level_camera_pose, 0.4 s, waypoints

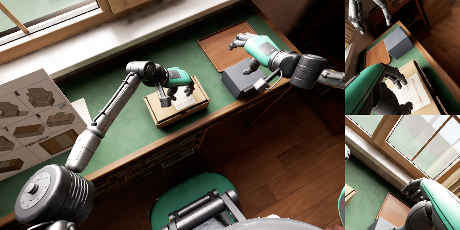R 195 518 393, -19 92 35, -45 -40 80, 76, tips 15 2 124, 21 92 125, 4 92 125, -13 93 122, -28 94 108. L 1 607 313, 1 100 -4, -89 -1 -46, 36, tips 15 -22 124, 24 -72 125, 6 -72 126, -10 -40 66, -21 -39 60. Base. Camera 1476, -4 93 36, 100 5 0
R549630348481592535455460580076t500500500i500500500m500500500r500500500l500500500 L500652328501600496411499454036t500500500i500500500m500500500r500500500l500500500 B500500500

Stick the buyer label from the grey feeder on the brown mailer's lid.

R549630348481592535455460580075m500499500l500500499 L499655320501600494412499453037i500499500
